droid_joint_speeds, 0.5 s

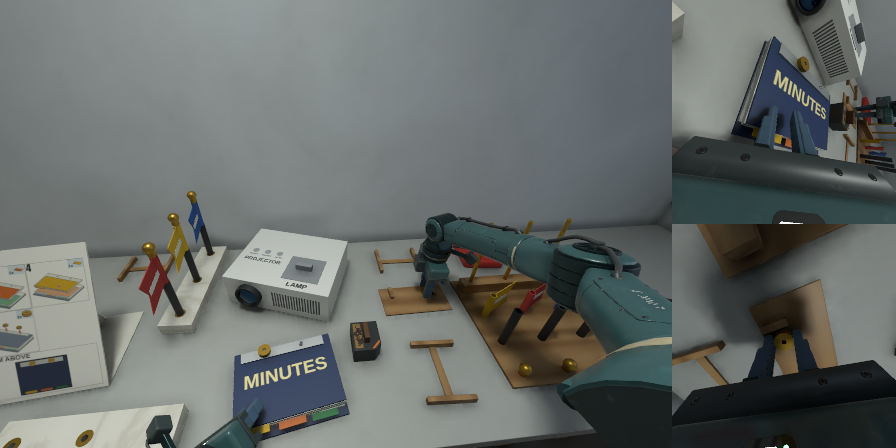R joints 60 50 -76 52 81 -70 -65, 524 -465 21, 1 0 -100, -92 39 -1, 26. L joints 67 32 -125 120 -18 -61 -31, 376 26 50, 68 -46 -57, -5 -81 59, 19. Torso joints 436. Base. Head -22 34. Camera 111 -33 603, 77 -31 -56, -37 -93 0

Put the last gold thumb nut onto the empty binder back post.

[0.12, 0.23, -0.04, 0.45, 0.00, -0.15, 0.13, 1.00, -0.01, 0.00, 0.00, -0.01, -0.01, 0.00, 0.00, 0.81, 0.003, 0.000, 0.000, 0.000, 0.00, 0.00]
